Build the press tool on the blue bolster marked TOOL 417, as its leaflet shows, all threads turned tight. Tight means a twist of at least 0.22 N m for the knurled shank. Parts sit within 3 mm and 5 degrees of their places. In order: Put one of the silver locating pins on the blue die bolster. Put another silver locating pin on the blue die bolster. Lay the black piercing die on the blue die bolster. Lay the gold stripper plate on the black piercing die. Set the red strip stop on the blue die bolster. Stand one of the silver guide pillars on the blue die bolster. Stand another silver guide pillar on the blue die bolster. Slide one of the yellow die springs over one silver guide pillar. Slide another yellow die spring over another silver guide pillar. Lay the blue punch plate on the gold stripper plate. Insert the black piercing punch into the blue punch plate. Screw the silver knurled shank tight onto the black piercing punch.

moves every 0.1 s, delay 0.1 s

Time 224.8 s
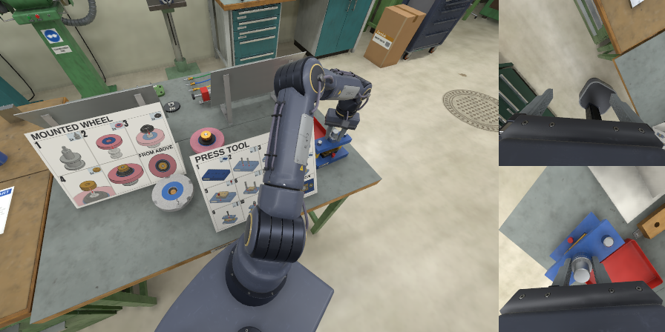C555 R587658395500600499405500532038e529568354 L349605198500600500523500597110e426534187 E448555

hold
hold
R501499499500501500512
hold
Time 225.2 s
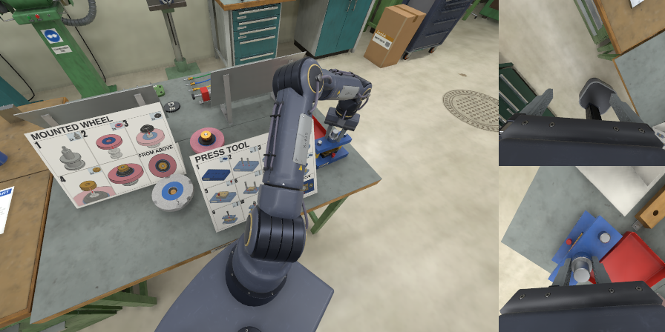C555 R587658396500600500408500540038e529568355 L349605198500600500523500597110e426534187 E448555

hold
hold
hold
hold
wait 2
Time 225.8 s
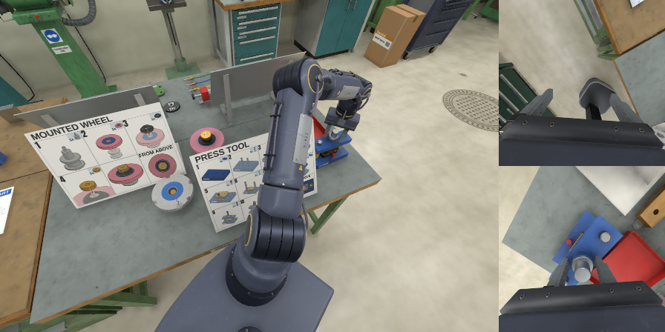C555 R587658396500600499409500540050e529568355 L349605198500600500523500597110e426534187 E448555

R499500498
hold
R500499499
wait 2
R500496499
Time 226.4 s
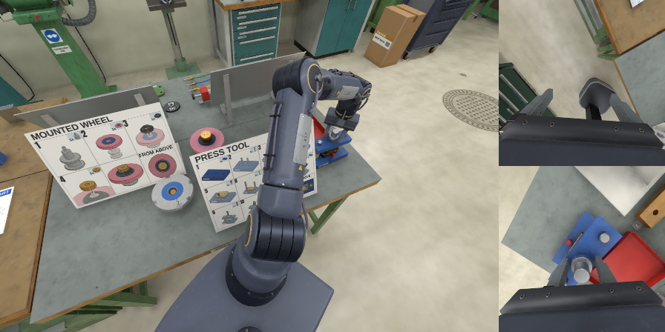C555 R587658395500600499409500540050e528568355 L349605198500600500523500597110e426534187 E448555

R500491499500499500500
R500485499
R500481499
R500475499
